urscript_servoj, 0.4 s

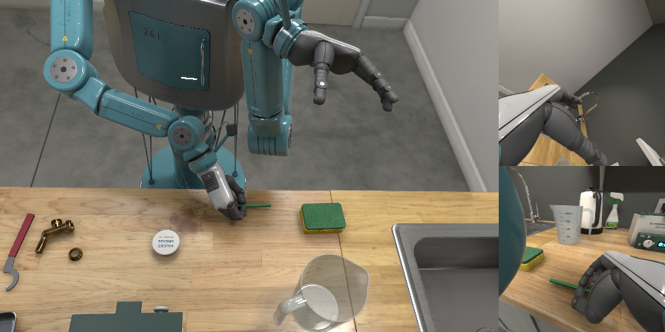R joints 67 -11 -93 74 24 -43 100, 416 281 906, -16 61 -78, 95 30 4, 0, tips 18 36 106, 19 53 107, 6 44 70. L joints 55 11 -8 143 119 113 -88, 411 409 1312, 90 43 -4, 43 -89 13, 96, tips 15 12 123, 21 -106 124, 4 -106 125. Torso joints 325. Camera 850 323 1706, -57 -6 -82, -25 96 10
servoj([1.1660, -0.1920, -1.6158, 1.2930, 0.4181, -0.7419, 1.7507]) # right
rq_move(255) # right
set_thumb([0.018, 0.036, 0.106]) # right
set_index([0.019, 0.053, 0.107]) # right
set_middle([0.006, 0.044, 0.070]) # right
servoj([0.9532, 0.1960, -0.1368, 2.4884, 2.0713, 1.9736, -1.5369]) # left
rq_move(0) # left
set_thumb([0.015, 0.012, 0.123]) # left
set_index([0.021, -0.106, 0.124]) # left
set_middle([0.004, -0.106, 0.125]) # left
set_torso([0.325])

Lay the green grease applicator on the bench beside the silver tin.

servoj([1.2177, -0.1693, -1.5770, 1.3606, 0.4787, -0.7985, 1.7245]) # right
set_thumb([0.018, 0.038, 0.105]) # right
set_index([0.019, 0.051, 0.106]) # right
set_middle([0.006, 0.044, 0.067]) # right
